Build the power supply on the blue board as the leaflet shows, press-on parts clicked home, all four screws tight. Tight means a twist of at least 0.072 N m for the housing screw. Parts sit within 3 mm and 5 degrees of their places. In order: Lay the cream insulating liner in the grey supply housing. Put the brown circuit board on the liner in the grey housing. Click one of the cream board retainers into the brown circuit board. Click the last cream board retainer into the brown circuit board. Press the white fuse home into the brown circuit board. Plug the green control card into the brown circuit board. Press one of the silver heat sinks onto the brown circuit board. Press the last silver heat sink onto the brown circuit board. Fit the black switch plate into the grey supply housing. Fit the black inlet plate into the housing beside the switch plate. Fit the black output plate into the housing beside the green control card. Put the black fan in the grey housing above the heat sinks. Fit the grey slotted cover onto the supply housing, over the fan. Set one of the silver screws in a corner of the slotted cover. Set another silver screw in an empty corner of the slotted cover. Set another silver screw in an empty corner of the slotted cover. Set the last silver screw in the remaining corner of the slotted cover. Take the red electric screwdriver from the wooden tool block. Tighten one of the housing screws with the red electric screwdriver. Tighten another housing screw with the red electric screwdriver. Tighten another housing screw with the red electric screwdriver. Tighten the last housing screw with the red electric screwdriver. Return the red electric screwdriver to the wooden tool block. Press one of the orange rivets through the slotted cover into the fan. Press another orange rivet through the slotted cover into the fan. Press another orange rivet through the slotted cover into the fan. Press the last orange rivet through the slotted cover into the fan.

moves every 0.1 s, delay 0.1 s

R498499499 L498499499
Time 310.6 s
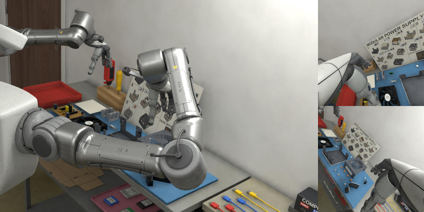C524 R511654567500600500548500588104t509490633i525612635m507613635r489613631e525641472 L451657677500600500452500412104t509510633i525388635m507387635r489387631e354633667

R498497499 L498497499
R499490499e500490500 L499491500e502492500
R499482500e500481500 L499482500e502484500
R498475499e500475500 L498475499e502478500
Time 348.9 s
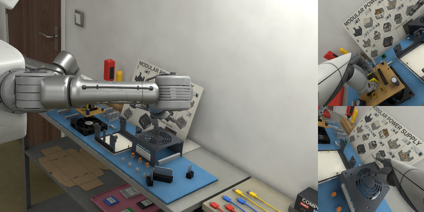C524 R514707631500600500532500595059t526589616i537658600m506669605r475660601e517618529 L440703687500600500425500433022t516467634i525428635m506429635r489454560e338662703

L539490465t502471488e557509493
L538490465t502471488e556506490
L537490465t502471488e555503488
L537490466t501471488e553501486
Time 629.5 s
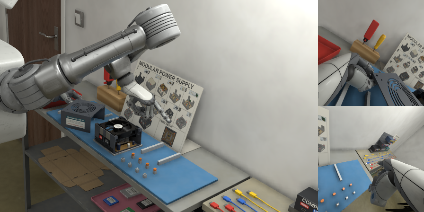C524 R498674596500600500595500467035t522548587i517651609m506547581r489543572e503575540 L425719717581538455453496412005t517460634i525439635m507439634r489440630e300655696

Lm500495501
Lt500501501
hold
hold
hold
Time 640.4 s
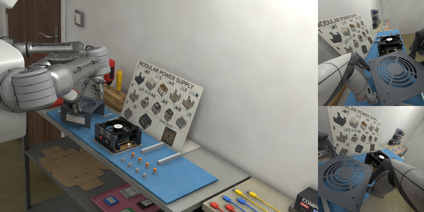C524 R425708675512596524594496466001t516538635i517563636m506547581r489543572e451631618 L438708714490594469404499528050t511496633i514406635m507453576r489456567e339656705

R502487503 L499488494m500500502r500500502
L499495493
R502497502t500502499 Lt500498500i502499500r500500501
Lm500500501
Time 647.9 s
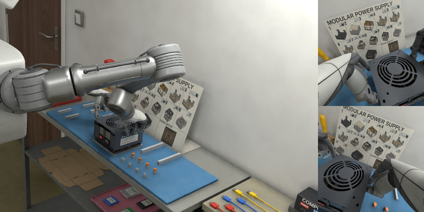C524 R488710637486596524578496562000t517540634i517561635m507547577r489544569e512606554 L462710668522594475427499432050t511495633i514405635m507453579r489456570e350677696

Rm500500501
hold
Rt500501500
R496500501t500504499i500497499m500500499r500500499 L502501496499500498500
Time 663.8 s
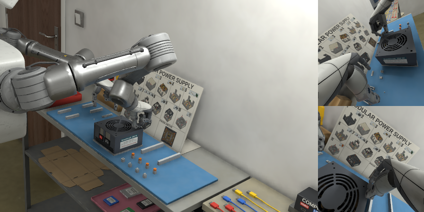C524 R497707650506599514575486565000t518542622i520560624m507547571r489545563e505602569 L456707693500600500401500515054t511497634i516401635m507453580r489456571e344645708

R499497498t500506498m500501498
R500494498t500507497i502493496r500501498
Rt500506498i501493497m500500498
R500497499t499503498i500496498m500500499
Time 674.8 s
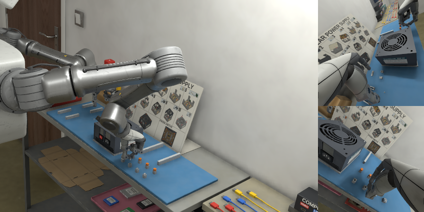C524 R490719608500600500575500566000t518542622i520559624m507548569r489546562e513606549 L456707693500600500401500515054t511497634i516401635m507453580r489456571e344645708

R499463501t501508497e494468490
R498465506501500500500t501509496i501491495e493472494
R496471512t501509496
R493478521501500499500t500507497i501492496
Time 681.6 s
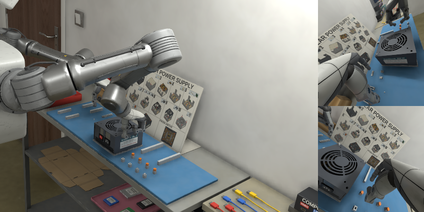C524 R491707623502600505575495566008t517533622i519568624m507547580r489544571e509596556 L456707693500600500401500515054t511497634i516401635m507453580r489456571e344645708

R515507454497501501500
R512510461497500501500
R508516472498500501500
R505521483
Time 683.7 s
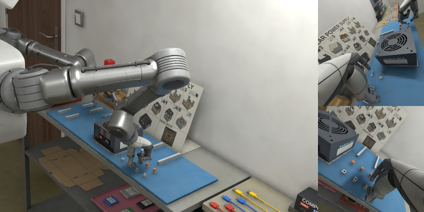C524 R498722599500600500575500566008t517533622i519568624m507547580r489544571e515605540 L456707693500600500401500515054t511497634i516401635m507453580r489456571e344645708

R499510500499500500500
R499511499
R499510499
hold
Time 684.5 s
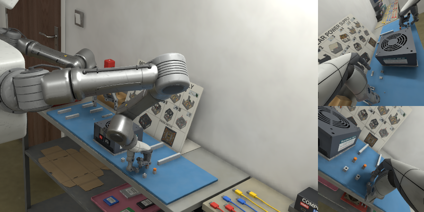C524 R497727599500600500575500566008t517533622i519568624m507547580r489544571e515609542 L456707693500600500401500515054t511497634i516401635m507453580r489456571e344645708

Rt501505500i500494500
hold
Rt501505500i501494499
Rt501505500i501494499
Rt501505500i500499499
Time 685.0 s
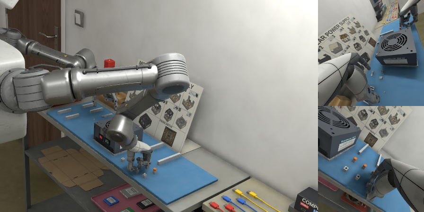C524 R498727599500600500575500566001t518538622i519563624m507547580r489544571e515609542 L456707693500600500401500515054t511497634i516401635m507453580r489456571e344645708

Rt501505500
Rt500501500i500498499
Rt500502499i501494498m500500499r500500499
Rt500503498i501492497m500500497r500500497
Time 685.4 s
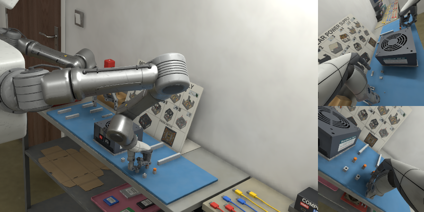C524 R498727599500600500575500566000t518542622i519563624m507547580r489544571e515609542 L456707693500600500401500515054t511497634i516401635m507453580r489456571e344645708

Rm500500496
Rt500503499r500500497
Rt500504499i501495498m500500497r500501497
Rt500504499
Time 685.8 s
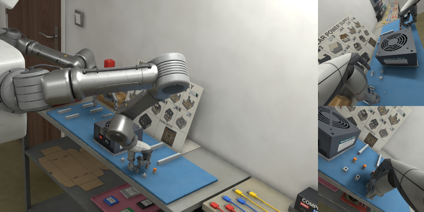C524 R498727599500600500575500566000t518542622i519560623m507547576r489544568e515609542 L456707693500600500401500515054t511497634i516401635m507453580r489456571e344645708

Rm500500498r500501498
R499496499
R499492499
R499485499t500505498i501495498
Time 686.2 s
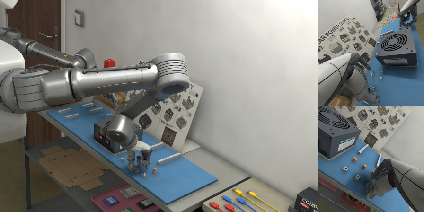C524 R497726599500600500575500566000t518542622i519560623m507547574r489545565e515609542 L456707693500600500401500515054t511497634i516401635m507453580r489456571e344645708

R499479500t500506498i501494498m500500498r500500499
R496474503t500507497i501493497m500500497r500501498
R491473509501500500500t500505498i500495498r500501497
R479475522502499499500t500504498i500496498
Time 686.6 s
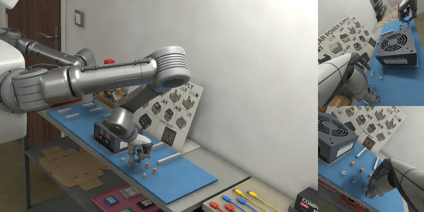C524 R497719600500600500576500566000t518542622i519560624m507547572r489545564e514602540 L456707693500600500401500515054t511497634i516401635m507453580r489456571e344645708

R468479534503499499500t500504498e489492538
R463482541503500499500t500504498i501496498r500500501e485495549
R462483541503500499500t500505498i501495497r500500501
R463483540503500499500t500506498i501494497m500501499r500500499
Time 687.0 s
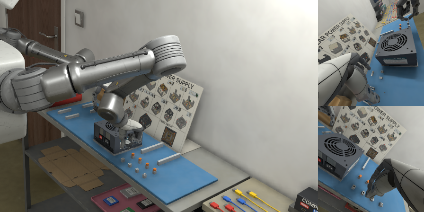C524 R486710613501600503575497566000t518542622i519560624m507547571r489546562e510598553 L456707693500600500401500515054t511497634i516401635m507453580r489456571e344645708

R463483538503500499500t500507498i501493497m500501498
R464484538504500499500t500508497i501492496r500501498
R464484539504500498500t501508497i502491496
R463484539503500498500t501508496m500500499e474497539
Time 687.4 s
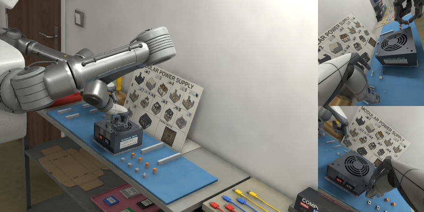C524 R472703631503600508575493566000t518543622i519560624m507548569r489546561e503597571 L456707693500600500401500515054t511497634i516401635m507453580r489456571e344645708

R464484538503500499500t501509496e472496536
R467486535504499499500t500509496
R472491529t500509497i501490495
R480502520503500500500t500508497
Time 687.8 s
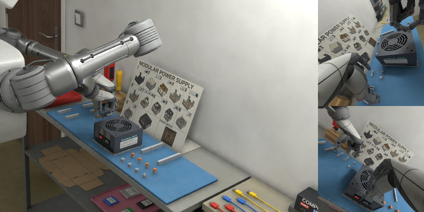C524 R458697648506599512575488565000t519543622i520560625m507548568r489547561e492596587 L456707693500600500401500515054t511497634i516401635m507453580r489456571e344645708

R488513512502500500500t500508497
R495522505t500507497
R499524501t500505498i502492495r500500499
R500516498t499502499i501494496r500499500
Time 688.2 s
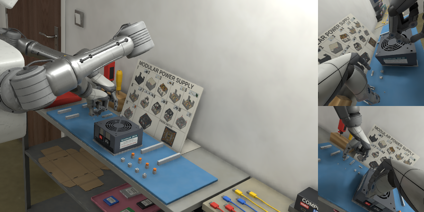C524 R452701655506599513575487565000t519544622i519560625m507548568r489547561e487601594 L456707693500600500401500515054t511497634i516401635m507453580r489456571e344645708

Rt499502500m500500502r500499501
Rt500503499i501495497r500499502
Rt500504499m499500502
hold
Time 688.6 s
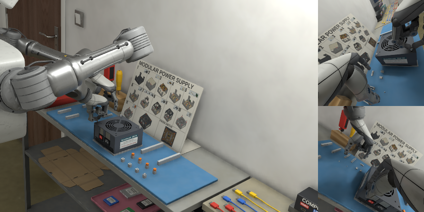C524 R452705655506599514575486565000t518542623i519559624m507548569r489546561e487605595 L456707693500600500401500515054t511497634i516401635m507453580r489456571e344645708

R500500499
hold
hold
R500499498
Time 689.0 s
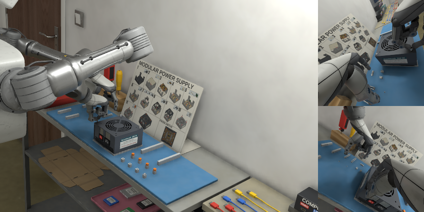C524 R452706655506599514575486565000t518542623i519559624m507548570r489546562e487605595 L456707693500600500401500515054t511497634i516401635m507453580r489456571e344645708

Rt500505498m500499501r500500501
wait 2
R501501498
R501502498
R501503498
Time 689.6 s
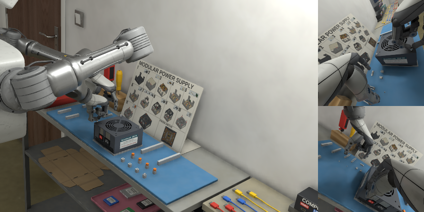C524 R452706655506599514575486565000t518542622i519559624m507547571r489546563e487605595 L456707693500600500401500515054t511497634i516401635m507453580r489456571e344645708

R500503498
R500503498
R500503498t500506498
Rt500507497i500495498m500501499r500500499
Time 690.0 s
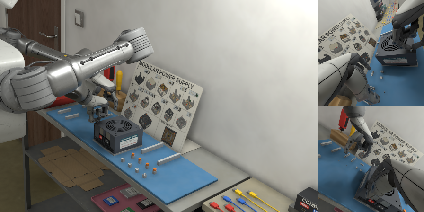C524 R453707654506599514575486565000t518542622i519559623m507547571r489546563e487606595 L456707693500600500401500515054t511497634i516401635m507453580r489456571e344645708

Rt501508497i501494498m500501498r500501498
Rt500509497i501493498
Rt500509497
Rt501507497i501495498
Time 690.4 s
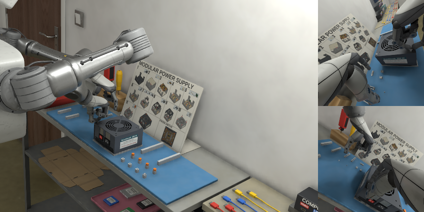C524 R453707654506599514575486565000t518542622i519559623m507548569r489546561e487606595 L456707693500600500401500515054t511497634i516401635m507453580r489456571e344645708

R500503499t500502499i500498499
Rt500500499i500501500
Rt500499500
Ri500502501
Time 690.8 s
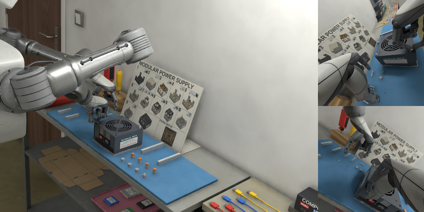C524 R452707654506599514575486565000t518540622i519559622m507548569r489547561e487606595 L456707693500600500401500515054t511497634i516401635m507453580r489456571e344645708

Rt500499500i500502500
Rt500498500i500504500
Rt499495500i499506500m500499503r500499503
Rt499495500m500500506r500499505
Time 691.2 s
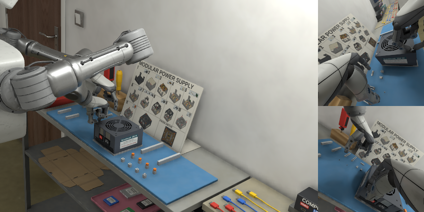C524 R452708654506599514575486565001t518538622i519562623m507548569r489547561e487607595 L456707693500600500401500515054t511497634i516401635m507453580r489456571e344645708

Rt499497500m500499508r500499506
R499498498m500500507r500499505
R499493498t500501500m500499504r500498505
R500488498m500500502
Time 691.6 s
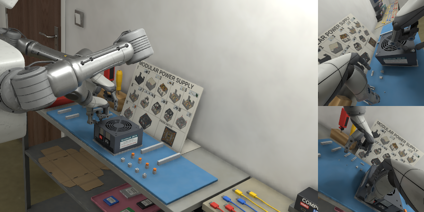C524 R453708654506599514575486565007t517534622i518567623m507547577r489545567e487607595 L456707693500600500401500515054t511497634i516401635m507453580r489456571e344645708

R500482499m500500502
R500481499r500500501
R500486498
hold
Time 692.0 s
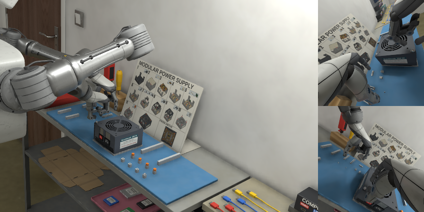C524 R452702655506599514575486565006t517535622i518567623m507547579r489543571e487602594 L456707693500600500401500515054t511497634i516401635m507453580r489456571e344645708

hold
R500500499
R500500499500499499500t500498500i500501500
R498499499498496496500
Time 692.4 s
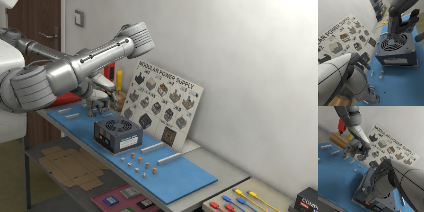C524 R453700654506599514575486565006t517535622i518567623m507547580r489544571e487601593 L456707693500600500401500515054t511497634i516401635m507453580r489456571e344645708

R497499499495493492500
R496499500494492490500
R496499500494491490500
R496500499494491490500
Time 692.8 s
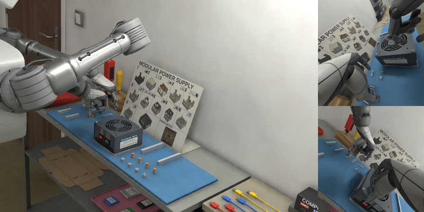C524 R452700655516598508566483573008t517533622i519568623m507547580r489544571e483599597 L456707693500600500401500515054t511497634i516401635m507453580r489456571e344645708

R496500499494491490500
R496500499494491490500
R495499499494491490500
R496499499494491490500
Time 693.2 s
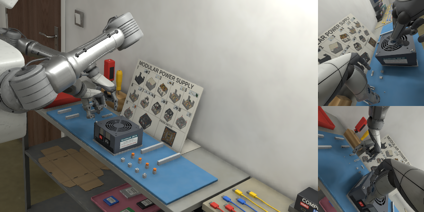C524 R451701655529596502553482583008t517533622i519568623m507547580r489544571e477596601 L456707693500600500401500515054t511497634i516401635m507453580r489456571e344645708

R496500499494491490500
R496500499494491489500
R495500499493491489500
R495500499493490489500
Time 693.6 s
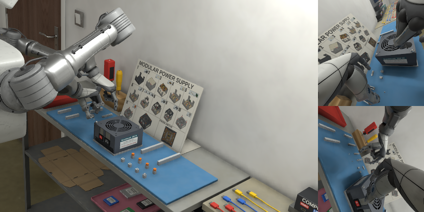C524 R450701655543590497539484591008t517533622i519568623m507547580r489544571e470594605 L456707693500600500401500515054t511497634i516401635m507453580r489456571e344645708

R495500499492489488500
R495501498492489487500
R495501498492489487500
R496502499493490488500
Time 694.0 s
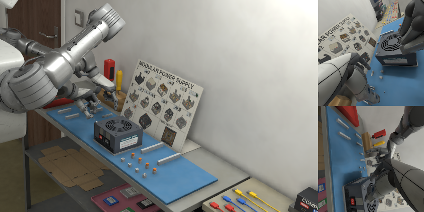C524 R448701655559581495522490597008t517533622i519568623m507547580r489544571e461592609 L456707693500600500401500515054t511497634i516401635m507453580r489456571e344645708

R496502499494491490500
R497502498495492492500
R498502498496494493500e497505503
R498502498497496495500e503510502
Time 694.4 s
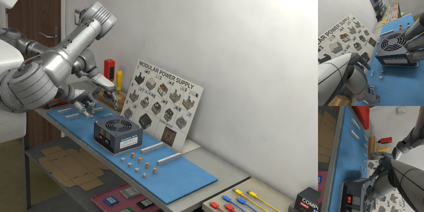C524 R447702655570571496508497600008t517533622i519568623m507547580r489544571e453592613 L456707693500600500401500515054t511497634i516401635m507453580r489456571e345645708

R498503498498497497500e507510501
R499505499
R500507499
hold
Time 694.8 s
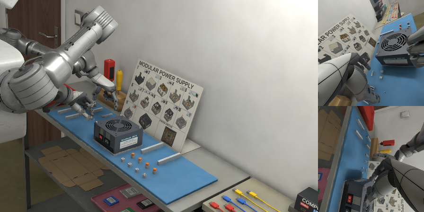C524 R447704655573568496505500600008t517533622i519568623m507547580r489544571e454595613 L456707693500600500401500515054t511497634i516401635m507453580r489456571e345645708

R500501498
hold
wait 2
R503502499
R506505499500500499500
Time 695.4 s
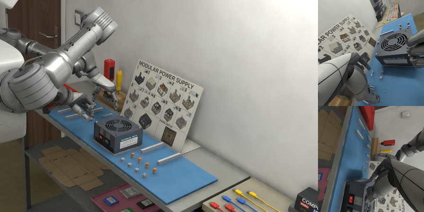C524 R447705655573569496505500600008t517533622i519568623m507547580r489544571e454597614 L456707693500600500401500515054t511497634i516401635m507453580r489456571e345645708

R508506499
R507505499
R506504499
R505504498
